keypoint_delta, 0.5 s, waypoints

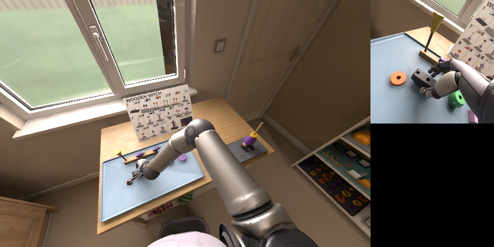R -251 681 251, -34 93 -15, -40 0 92, 40, tips 13 13 105, 20 66 106, 5 65 105, -8 34 55. Base. Head -7 49. Camera 720, 0 75 66, 100 0 0

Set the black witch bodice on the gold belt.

R499503500499500503504501495t500502500i500499500m500500500r500500499 B500500500 E497500
